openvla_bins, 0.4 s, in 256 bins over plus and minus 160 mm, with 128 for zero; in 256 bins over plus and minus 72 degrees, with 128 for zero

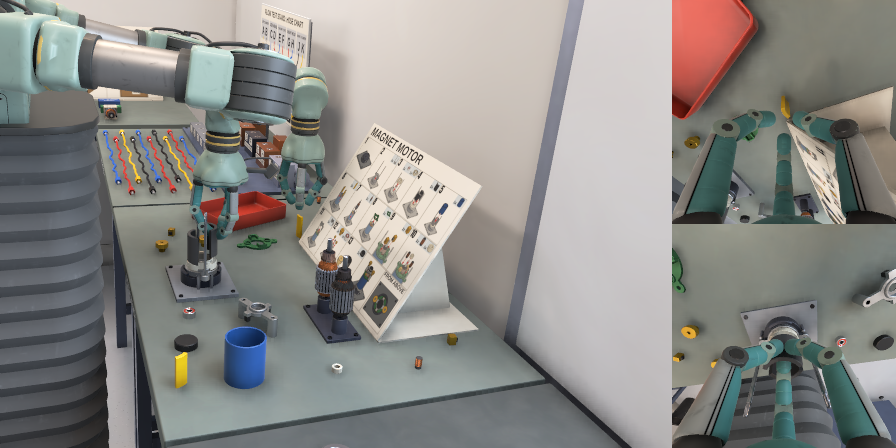R -213 11 1250, -11 94 32, -31 28 -91, 4, tips 0 -10 146, 8 5 146, -10 5 147. L -78 -52 1499, -8 93 36, 86 -11 49, 24, tips 0 20 147, 17 -10 146, -17 -10 147. Base. Camera 1378, 8 -93 -36

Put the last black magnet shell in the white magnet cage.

132 131 130 131 127 128 0 128 128 128 128 128 128 128 128 128 128 128 128 128 128 128 43 128 128 128 128 128 128 128 128 128 128 128 128
